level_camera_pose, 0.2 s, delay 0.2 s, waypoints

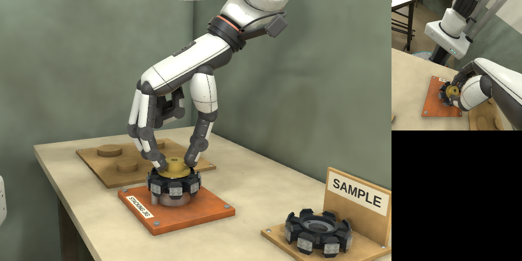R -29 203 610, 0 100 0, -99 0 -17, 27, tips 20 42 176, 34 90 178, 9 90 178, -14 59 81, -31 59 73. Camera 290, 1 26 97, 100 -2 0
R493551402500600500401500483027t500500500i500500500m500500500r500500500l500500500

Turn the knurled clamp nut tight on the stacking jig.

R493551403500600500445500417034t500497500i500504500m500505500r500499506l500499502
